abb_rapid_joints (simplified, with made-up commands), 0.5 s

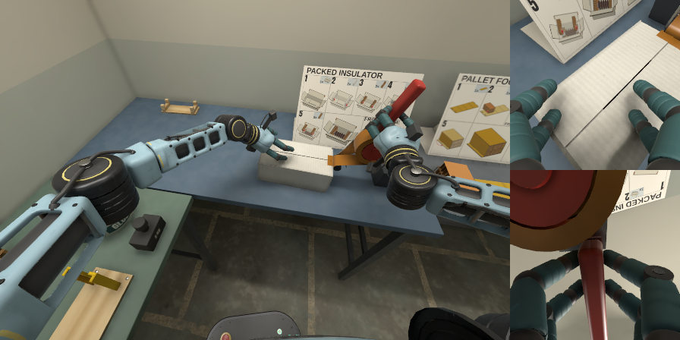R joints 96 91 -117 136 -22 -68 32, 519 -396 1103, 94 -34 0, 33 90 27, 15, tips 18 -18 131, 19 13 130, -19 15 130, -19 -16 130. L joints 77 3 -92 52 103 -33 62, 621 -146 942, 32 -70 -64, -91 -42 0, 77, tips 19 47 131, 19 -47 131, -19 -47 131, -19 47 131. Torso joints 714. Base. Head -6 50. Camera 127 -13 1410, 64 -6 -77, -10 -99 0
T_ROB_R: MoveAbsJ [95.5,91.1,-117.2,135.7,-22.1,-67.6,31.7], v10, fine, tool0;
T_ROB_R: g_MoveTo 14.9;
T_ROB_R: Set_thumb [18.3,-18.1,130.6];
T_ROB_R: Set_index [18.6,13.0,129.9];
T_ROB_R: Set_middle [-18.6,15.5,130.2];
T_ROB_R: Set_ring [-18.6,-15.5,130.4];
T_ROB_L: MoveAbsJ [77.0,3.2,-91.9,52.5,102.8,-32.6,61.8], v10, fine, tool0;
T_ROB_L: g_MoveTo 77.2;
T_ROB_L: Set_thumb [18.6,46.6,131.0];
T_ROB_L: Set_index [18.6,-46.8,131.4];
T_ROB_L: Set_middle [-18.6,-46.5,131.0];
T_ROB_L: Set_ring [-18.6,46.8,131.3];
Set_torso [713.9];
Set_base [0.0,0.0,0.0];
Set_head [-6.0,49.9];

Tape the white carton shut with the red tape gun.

T_ROB_R: MoveAbsJ [97.3,74.5,-115.1,134.1,-13.6,-80.6,11.9], v150, fine, tool0;
T_ROB_R: g_MoveTo 0.3;
T_ROB_R: Set_thumb [19.2,11.3,115.1];
T_ROB_R: Set_index [17.6,-21.9,105.8];
T_ROB_R: Set_middle [-19.6,-25.8,99.1];
T_ROB_R: Set_ring [-19.6,25.3,100.5];
T_ROB_L: MoveAbsJ [76.4,2.9,-91.9,51.7,102.8,-32.7,61.1], v10, fine, tool0;
T_ROB_L: g_MoveTo 77.8;
T_ROB_L: Set_thumb [18.6,46.8,131.0];
T_ROB_L: Set_index [18.6,-46.6,131.3];
T_ROB_L: Set_middle [-18.6,-50.5,130.8];
T_ROB_L: Set_ring [-18.6,47.8,131.3];
Set_torso [715.2];
